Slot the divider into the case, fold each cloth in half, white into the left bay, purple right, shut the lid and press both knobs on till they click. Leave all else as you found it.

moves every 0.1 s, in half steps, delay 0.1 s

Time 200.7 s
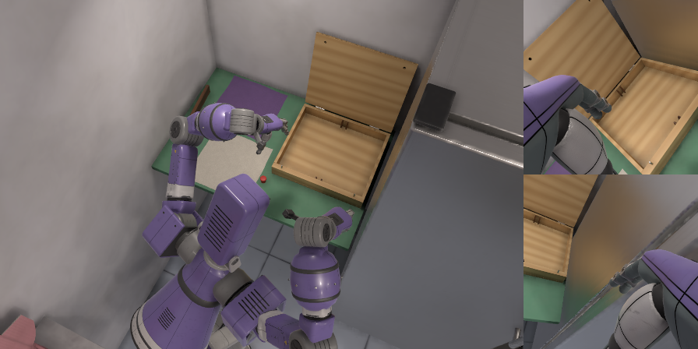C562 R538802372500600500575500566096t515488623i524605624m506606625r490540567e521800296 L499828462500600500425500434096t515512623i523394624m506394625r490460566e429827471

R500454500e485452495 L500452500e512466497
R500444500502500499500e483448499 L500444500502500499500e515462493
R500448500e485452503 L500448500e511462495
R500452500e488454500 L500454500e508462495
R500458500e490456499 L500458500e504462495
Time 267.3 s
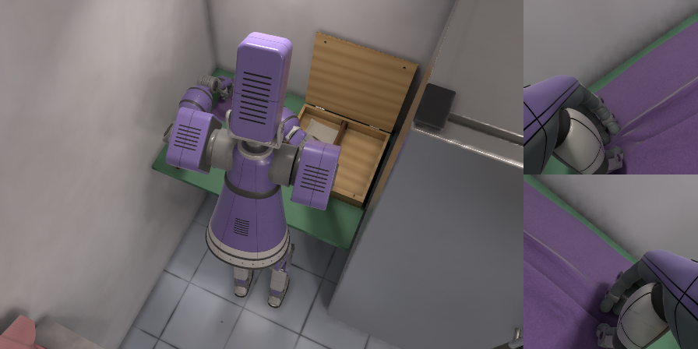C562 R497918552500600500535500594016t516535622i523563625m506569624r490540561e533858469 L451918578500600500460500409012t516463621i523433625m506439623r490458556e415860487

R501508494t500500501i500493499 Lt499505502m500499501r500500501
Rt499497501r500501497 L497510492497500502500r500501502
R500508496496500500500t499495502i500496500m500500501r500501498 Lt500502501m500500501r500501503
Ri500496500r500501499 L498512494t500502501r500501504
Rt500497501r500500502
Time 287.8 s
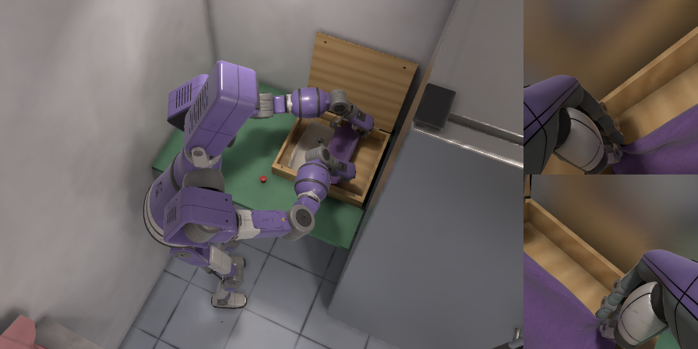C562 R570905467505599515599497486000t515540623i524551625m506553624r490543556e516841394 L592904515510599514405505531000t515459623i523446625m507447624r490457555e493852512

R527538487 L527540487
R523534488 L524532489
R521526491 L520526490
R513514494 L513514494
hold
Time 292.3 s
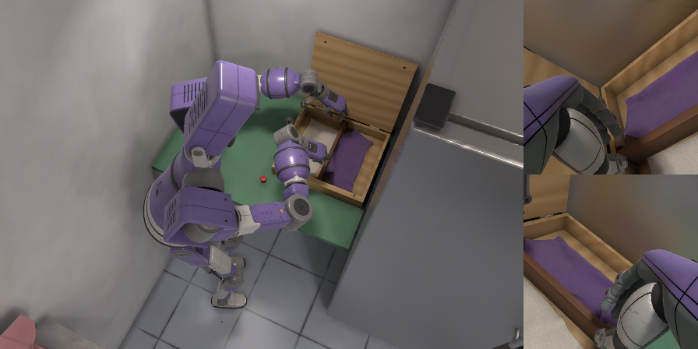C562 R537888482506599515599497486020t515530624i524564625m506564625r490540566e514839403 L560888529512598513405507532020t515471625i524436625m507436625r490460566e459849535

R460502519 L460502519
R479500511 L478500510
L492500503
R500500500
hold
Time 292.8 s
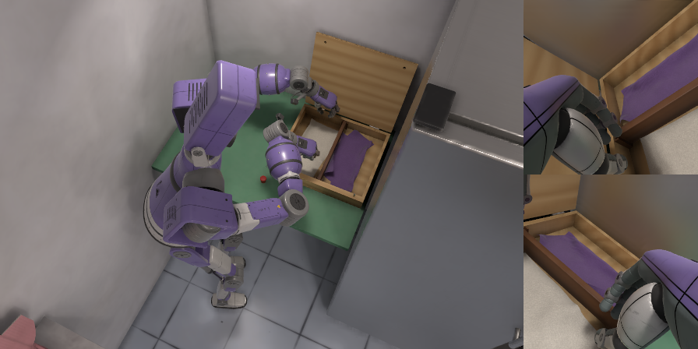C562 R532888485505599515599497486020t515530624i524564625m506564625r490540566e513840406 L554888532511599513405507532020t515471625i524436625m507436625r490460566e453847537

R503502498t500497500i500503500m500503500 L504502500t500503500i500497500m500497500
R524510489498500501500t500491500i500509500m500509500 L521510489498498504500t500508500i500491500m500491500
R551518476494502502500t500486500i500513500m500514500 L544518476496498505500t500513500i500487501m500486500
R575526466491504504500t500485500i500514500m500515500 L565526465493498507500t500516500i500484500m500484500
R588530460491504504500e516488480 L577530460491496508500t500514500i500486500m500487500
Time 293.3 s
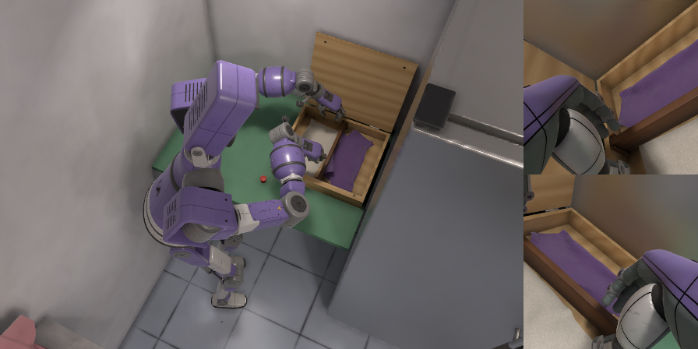C562 R539891481504599512599497485042t515519624i524575626m506575625r490540566e514840404 L560891529509599511405505531041t515481625i524425626m507424625r490460566e459849535

R594532458491502504500i500505500e515486483 L582532454490496506500i500492500
R596530457491502504500e512486490 L582532454492496505500
R585528462491502504500e506490498 L574530460493496507500
R572524468492502503500e503492505 L565526465494498506500
R556520476494502502500e500494507 L551520472495498503500
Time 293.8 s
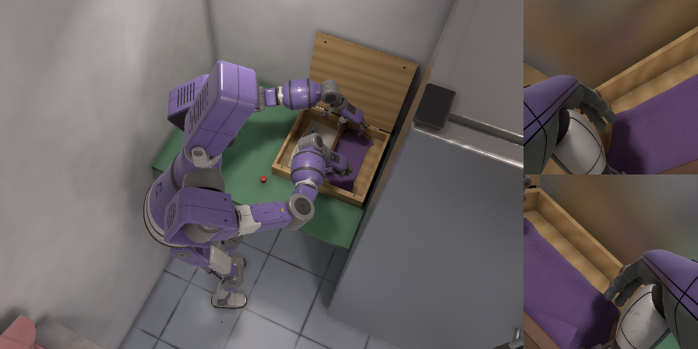C562 R563899470500600502598500483056t515511624i524582626m506583625r490540566e517837401 L582900516500600502404500527063t515492625i524414626m507414625r490460566e485852519

R540514481496502500500e500494507 L535514480497498502500
R523508488 L520508490
hold
R500500500 L500500500499500498500
hold
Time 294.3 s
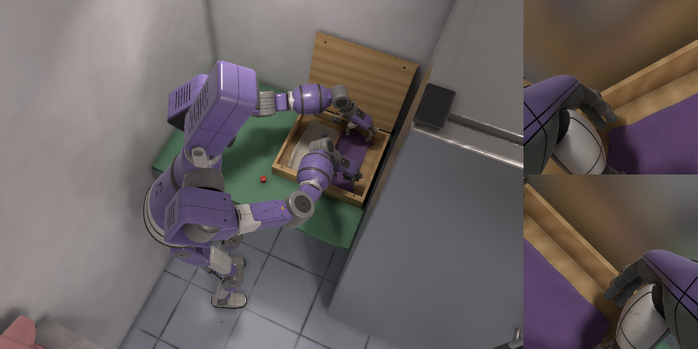C562 R569901467500600500598500482056t515511624i524582626m506583625r490540566e517836402 L587901513499600501404499527063t515492625i524414626m507414625r490460566e491850515

hold
R500504500 L498504501
R500522500 L498522501
R498544501 L498544501
R498556501 L500556500
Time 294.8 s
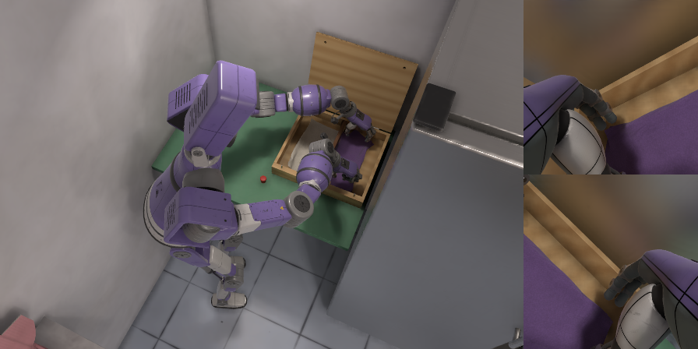C562 R569906467500600500598500482056t515511624i524582626m506583625r490540566e515838404 L586906513500600500404500527063t515492625i524414626m507414625r490460566e491851514

R501556502 L500556500
R500546500499500498500 L500546500
R500536500 L500536500
R500522500 L500522500
R500512500 L500512500
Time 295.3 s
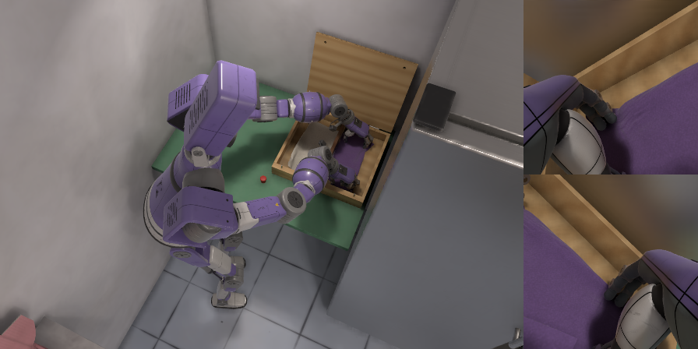C562 R569916467500600500598499482057t515511624i524582626m506582625r490540566e511842408 L587916513500600500404500527063t515493625i524415626m507415625r490460566e493852511

L500512500i500499500
L500510500m499499501
R500508500 Li500498500
R500506500 L498508501m499498501
R500504500i500499500 L498506501i500497500
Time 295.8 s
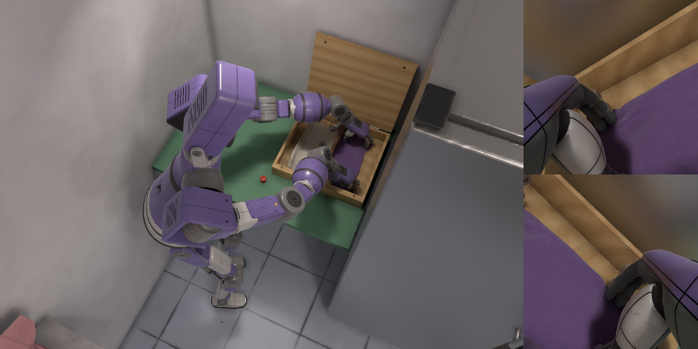C562 R569916467501600500598499482057t515511624i524583625m506583625r490540566e510842409 L587916513500600500404500527063t515493625i524415625m506415625r490460566e493852510

Lm500497500
Lt500499499
L499504503m500497500
Rm500499501
hold
L500504500t500500501m500498501
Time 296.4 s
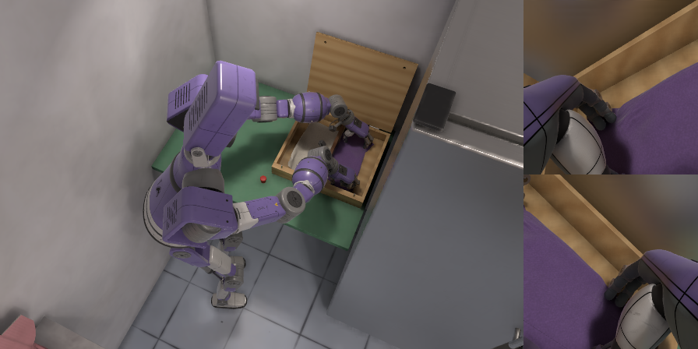C562 R569916467501600500598499482057t515511624i524582625m506582625r490540566e510842409 L586916513500600500404500527064t515492624i524413625m506413625r490460566e493852511

Rt501501501
Rt501503500i500497499m500497500 Lt500496501i500502500m500502501
Rt500509500i500492500m500491500 L500506500500500500500t500490500i500508500m500508500
Rt500511500i500488500m500488500 Lt500489500i500512500m500512500
Rt500508500i500497501m500493500 Lt500490500i500512500m500512500
Rt501507499i500498500m500497499r500500499 Lt500490500i500505500m500505500
Rt502514497i499494499m500494498r500500497 L500506500t500490500i500506500m500505500
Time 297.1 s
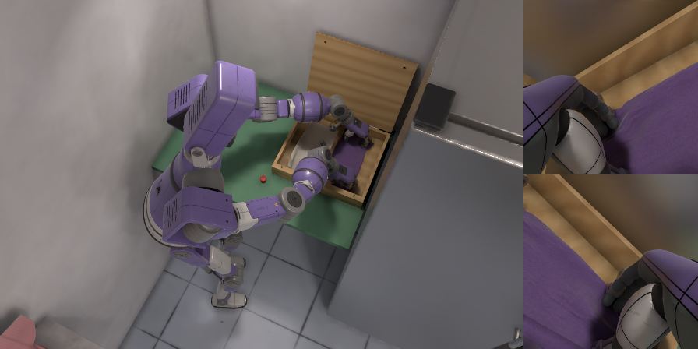C562 R569916467501600500598499482041t514517625i524573626m506573626r490540566e510842409 L586916513501600500404500527046t515486625i524425626m506424626r490460566e493852511

R502504499501500502500t502519496i499491498m500491497 Lt500497499i500503499m500503499
Ri499492498r500500497 Lt501490498i499508499m500508498r500500497
R500504500t501510498i500493499m500494499r500500497 Lt502483496i499510498m500510497
R500504500498500501500t500504500 L500504500t502482497r500500497
Rt499499501m500498501r500500497 L500502500498500501500t501487498i499507499m500506499r500500497
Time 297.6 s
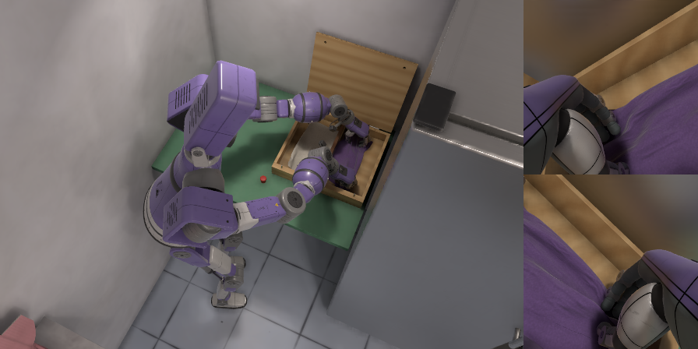C562 R569916467500600500598500482011t517537621i523564624m506563623r490541561e510842409 L587916513500600500404500527020t516471622i523436624m506436623r490460564e493853510

R498504501499500503500t499496502 L500502500t500496500i500504500r500500497
R498506501t499495502i500499501m500500501r500501497 L500504500501500502500t499502501m500502501r500500497
Ri500500501 L500506500t499504501r500499497
R497506499501500502500t500496501m500500501r500501500 Lt499504501i500501501m500501501
Rr500500502 Lt499504501m500500501r500499499
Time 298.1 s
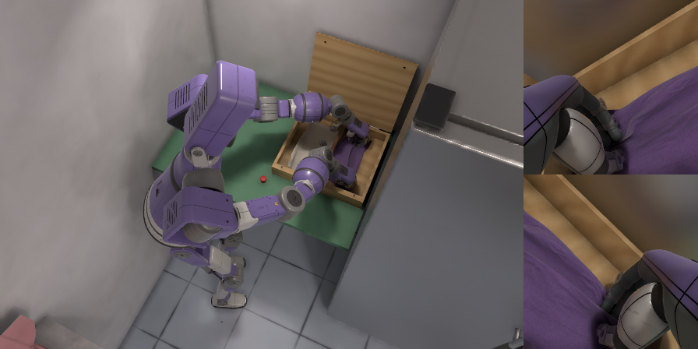C562 R569916467499600500598501482013t516534623i523562624m506562624r490541558e510841409 L587916513500600500404500527011t516467622i523441624m506440623r490459559e494852510

Rr500500503 Lr500500501
Rt500497501m500501501r500499503 Lt500502501m500500501r500500502
Rr500499503 Lt500502501i501499501r500500503
Rt500499501i500500501m500500501 Lt500500501i501500500m500501500
R498504501t500503500i500498500m500498500 L497506499t500495499i500503499m500504499
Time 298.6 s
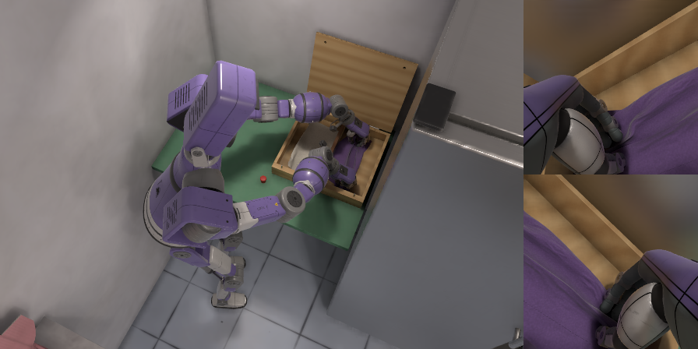C562 R569916467499600500598501482015t516532623i523562625m506562624r490541562e510841409 L587916513500600500404500527013t515469623i523442625m506441625r490459561e494852510

R498500501t500508498i500495499m500496499r500501498 L497504499t501490497i499505498m500506498r500500498
Rt501510497i500494498m500495498r500500497 Li499505499
Ri500495499m500495499r500500497 Lt501493498r500499497
Rr500501497 Li500503500m499502499r500499497
Rt500502500i500498500r500501497 L498502501t500496499i500503499m499503499
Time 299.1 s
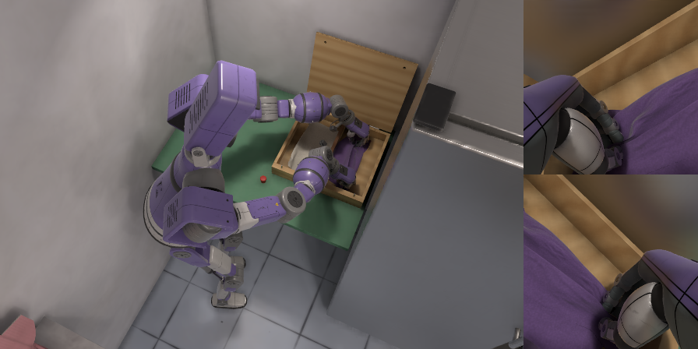C562 R569916467499600500598501482000t516541621i523556624m506557624r490541559e510842409 L587916513499600500404499527001t516462622i523446624m506446623r490458558e493852510

Rt500503499m500498499 Lt500495499i500504499r500499498
Ri499497499m500498499r500501498
Rt500504499m500497499 Lm500502500
Lt500495499i499504499m500503500
hold
R499500498i500496499 L500502500t500494498i499504499m500503499
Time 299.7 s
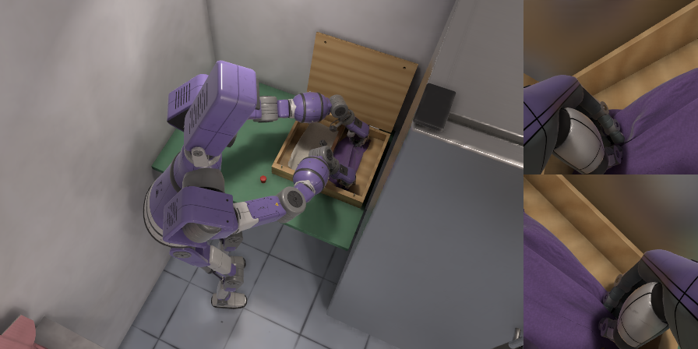C562 R569916467499600500598501482000t516541622i523556624m506556624r490543556e510841409 L587916513499600500404499527000t516461622i523447624m506448623r490457556e493852510

R499494498 L500496500i499505499m500503499
R499486498 L498488501
R499476498t500505499m500497499 L499476503t500493498m500503499
R499470498 L499468503
R499468498i499496499 L498468501m500504499
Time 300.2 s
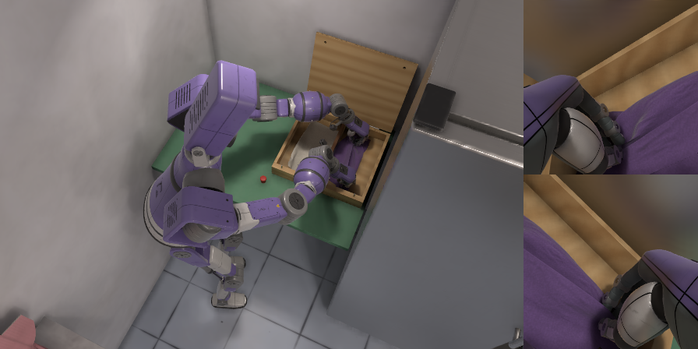C562 R569912467499600500598501482000t516541622i523556624m506556624r490543556e513840406 L587913514499600500404499527000t516461623i523448625m506449624r490457556e492852512

R499474498t500506498i499495499m500496499 L498474501i499505498
R497484499 L498484501m500504498
Rm499496498 Lt500492497m500504498
Rt500507498i499494498m499496498 L500500500
hold
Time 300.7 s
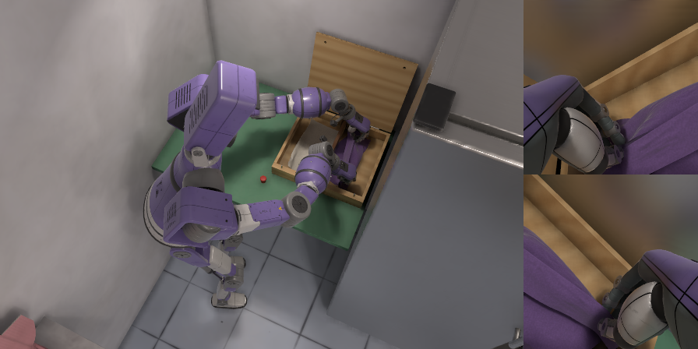C562 R568908467499600500598501482000t516541623i523556625m506555624r490543556e514840404 L586908514499600500404499527000t516461623i523449625m506449624r490457556e491852514

hold
Rm500496498
hold
Rm500495498
hold
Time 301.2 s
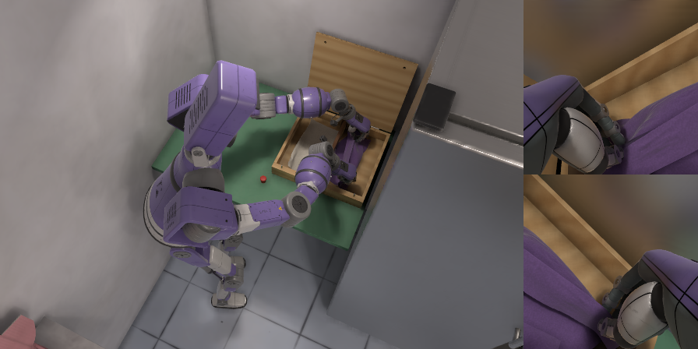C562 R568908467499600500598501482000t516541623i523556625m506555624r490543556e514839404 L586908514499600500404499527000t516461623i523449625m506449624r490457556e491852514

hold
Rt500508497
hold
hold
R497484502 L497486502
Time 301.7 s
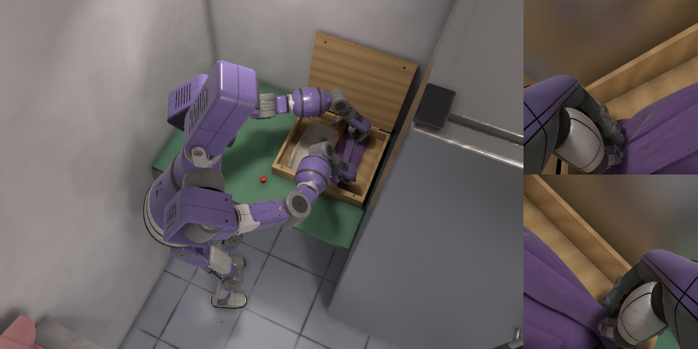C562 R568908467499600500598501482000t517541623i523556625m506555624r490543556e514839404 L586908514499600500404499527000t516461623i523449625m506449624r490457556e491852514

R490456506503502501500 L493462507502504499500
R484428513504504500500e521474484 L488438510504506500500
R478412517504504500500 L484424513504508500500
R475400516503504498500 L483412514503510498500
R475398516503504498500e519460497 L483410514503510498500
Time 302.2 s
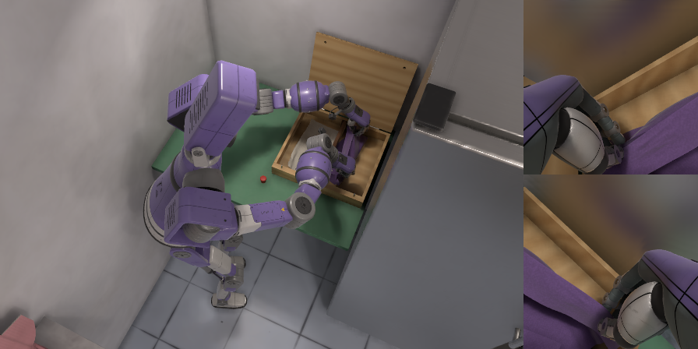C562 R565892469499600503598501480000t517541623i523556625m506555624r490543556e518834401 L584894516500600503405499531000t516461623i523449625m506449624r490457556e488849520

R474392519504506500500e525440503 L481406515503510498500
R474394519504506500500e526426507 L483410514504510500500
R476400518504504500500e523418509 L483414514504510500500
R479410516502504499500e515422509 L484420513502510499500
R482426512503504501500e509436511 L488434510502508499500
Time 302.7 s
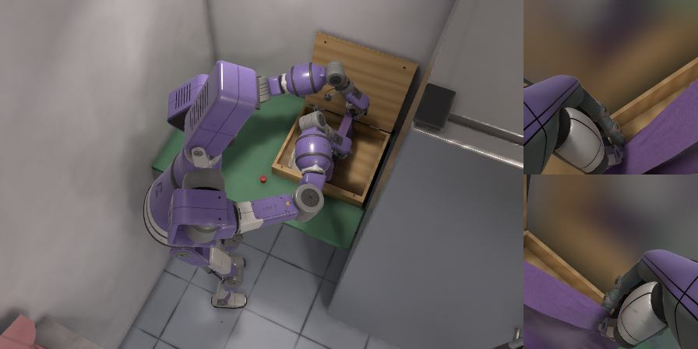C562 R559865474502600507597500475000t517541623i523556625m506555624r490543556e524815402 L579871520503600507408500539000t516461623i523449625m506449624r490457556e486842528

R485446510e506450506 L491452508503506501500
R492462505e504462502 L496466505
R497486502500500500500e501482502 L497488502500502500500
R500498500
hold
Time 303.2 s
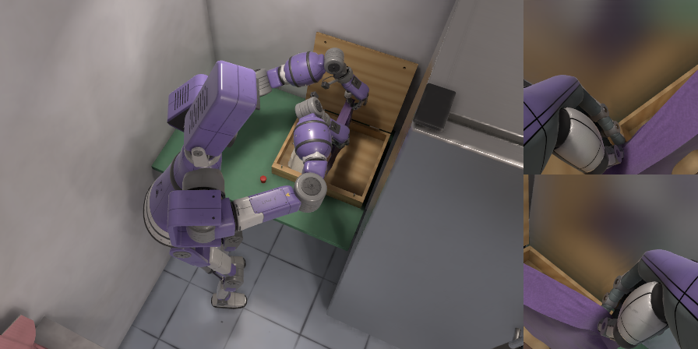C562 R556855476502600508597501474000t517541623i523556625m506555624r490543556e525808403 L577862521503600508410500543000t516461623i523449625m506449624r490457556e486839530

hold
hold
hold
hold
hold
